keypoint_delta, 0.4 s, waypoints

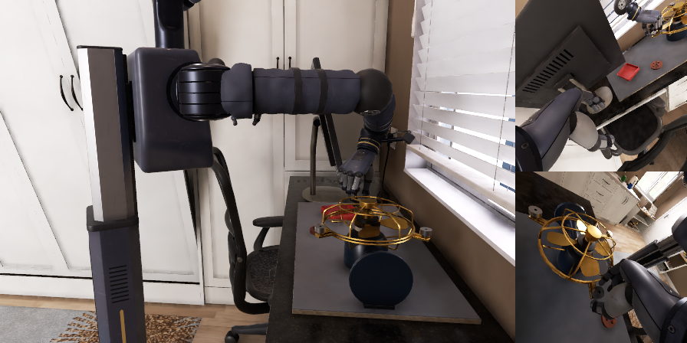R 274 310 958, 0 100 0, -72 0 -69, 19, tips 15 23 124, 15 71 125, 7 43 74, -10 40 66, -21 39 59. L -49 129 1359, 0 100 0, -100 0 8, 56, tips 15 -11 125, 24 -82 125, 6 -82 125, -10 -40 66, -22 -39 59. Base. Camera 454, 0 23 97, 100 2 0

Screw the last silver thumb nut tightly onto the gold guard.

R500500500495501496505501506t500505500i500496500m500500500r500500500l500500500 L500500499496500502505500501t500500500i500500500m500499500r500499499l500500500 B500500500
